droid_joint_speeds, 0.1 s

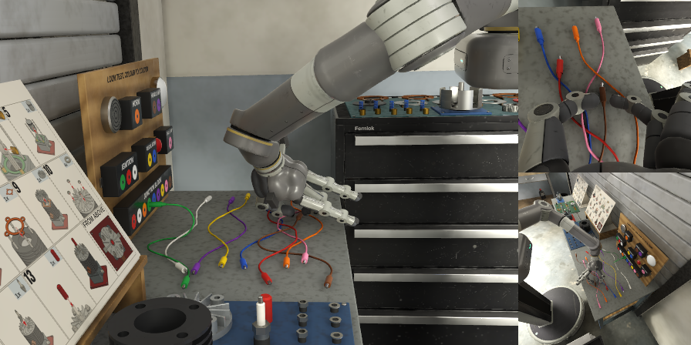R joints -65 99 -60 103 43 63 152, 470 -61 16, -21 -63 -75, -98 17 12, 15, tips 0 -20 158, 30 125 157, 0 18 160, -30 125 157. Torso joints 904. Base. Camera 275 1131 411, 22 -94 -24, -97 -22 -3

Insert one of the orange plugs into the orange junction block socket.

[0.14, -0.15, -0.06, -0.01, -0.26, 0.13, -0.23, 0.90, 0.000, 0.000, 0.000, 0.000, 0.000, 0.000, 0.000, 0.000, 0.000, 0.000, 0.000, 0.000, 0.000, 0.000, 0.000, 0.00]
